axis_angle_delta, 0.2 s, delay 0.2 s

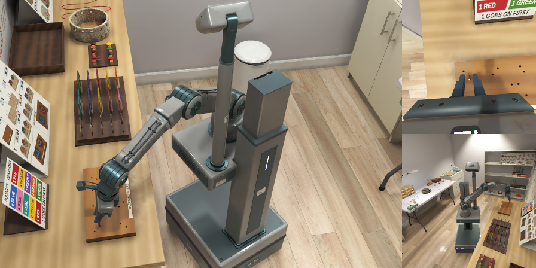R -122 693 87, 14 31 -94, 92 -40 1, 18. Base. Camera -1066 977 1458, 56 -42 -71, -56 -82 4

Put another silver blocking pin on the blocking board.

position: 7.1 -4.6 3.0
base: 0.0 0.0 0.0
